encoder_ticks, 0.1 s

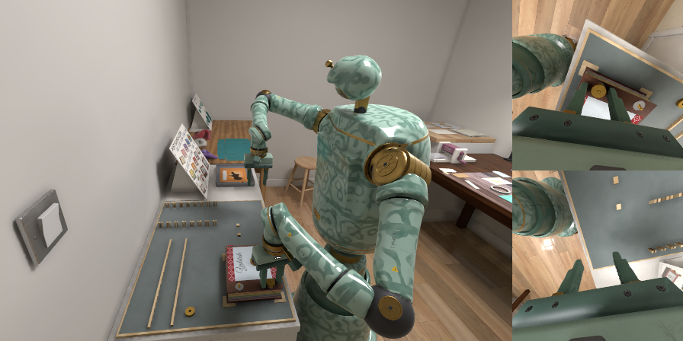R joints 112 46 -112 132 116 -89 20, 358 -173 971, 1 0 -100, 100 1 1, 54. L joints 37 49 -45 126 104 -131 -152, 365 240 869, 1 1 -100, 98 22 1, 37. Torso joints 326. Base. Camera 504 763 1462, -13 -90 -42, -99 12 5
3327,2567,769,3546,3367,1039,2274,54,2464,2608,1536,3485,3230,557,319,37,326,0,0,2048

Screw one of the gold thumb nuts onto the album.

3328,2567,770,3547,3368,1039,2274,54,2481,2620,1510,3487,3223,589,636,34,326,0,0,2048
